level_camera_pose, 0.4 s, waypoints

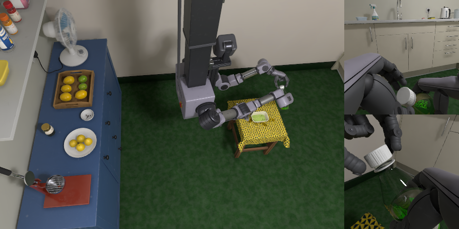R 827 1690 1120, -7 90 43, 92 -11 39, 28, tips 14 21 123, 22 63 124, 5 64 124, -13 73 121, -35 78 110. L 802 1590 1163, 27 77 -58, -96 27 -9, 41, tips 15 -19 124, 23 -74 125, 5 -74 126, -11 -40 66, -27 -38 59. Base. Camera 2291, -1 87 50, 100 1 0
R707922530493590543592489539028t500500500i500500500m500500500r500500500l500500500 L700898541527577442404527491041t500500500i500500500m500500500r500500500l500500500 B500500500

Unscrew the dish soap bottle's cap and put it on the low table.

R707922530493590543592489539013t502522496i501493498m500490495r498497499 L701897541527577442438560551040t500499501i500501500m500501500
